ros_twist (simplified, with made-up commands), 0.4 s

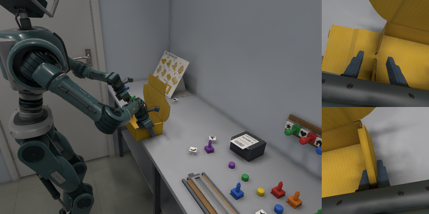R 510 -155 781, 40 -1 -92, 1 -100 2, 9. L 479 94 852, 47 1 -88, 1 -100 -1, 49. Base. Camera 108 -1113 1456, 38 81 -44, 90 -43 0

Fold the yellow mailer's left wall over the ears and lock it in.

right_twist: {linear: {x: 0.000, y: 0.000, z: 0.000}, angular: {x: 0.00, y: 0.00, z: 0.00}}
right_gripper: {position: 0.001}
left_twist: {linear: {x: -0.025, y: 0.031, z: 0.052}, angular: {x: 0.00, y: -0.26, z: 0.00}}
left_gripper: {position: 0.050}
cmd_vel: {linear: {x: 0.000, y: 0.000}, angular: {z: 0.000}}
